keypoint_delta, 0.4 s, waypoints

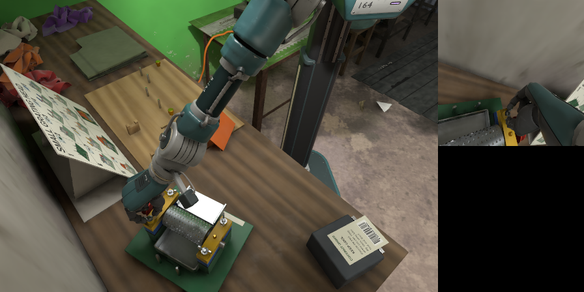R -170 632 321, 0 100 0, -95 0 -32, 4, tips 8 33 124, 17 61 125, 6 44 70, -10 41 62, -22 39 56. Base. Camera 1556, -1 77 64, 100 2 0

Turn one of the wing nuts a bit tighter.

R499500502496501499503501506t507505499i499494499m500500499r499500500l501501499 B500500500
